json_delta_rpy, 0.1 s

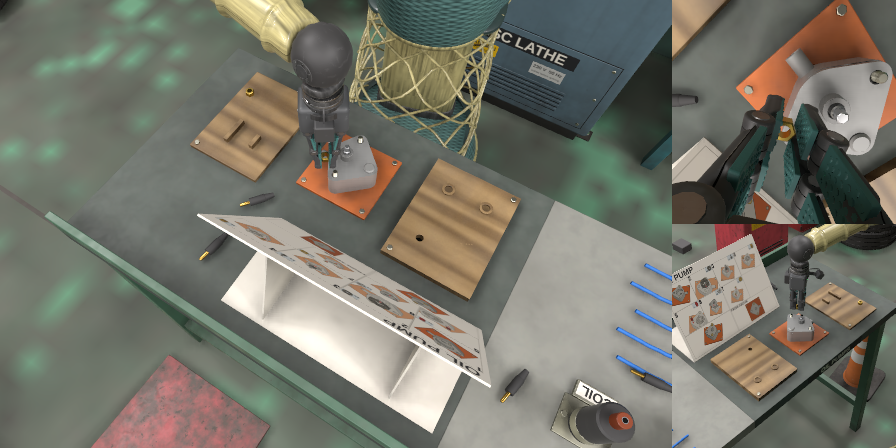R 701 -113 106, 0 0 -100, -30 95 0, 13. Camera 1185 45 824, -43 -12 -89, -27 96 0

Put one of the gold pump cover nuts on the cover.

{"arm": {"position": {"x": 4.4, "y": 4.9, "z": -2.7}, "rotation": {"roll": 0.0, "pitch": -0.1, "yaw": 4.1}, "grip": 0.00}}
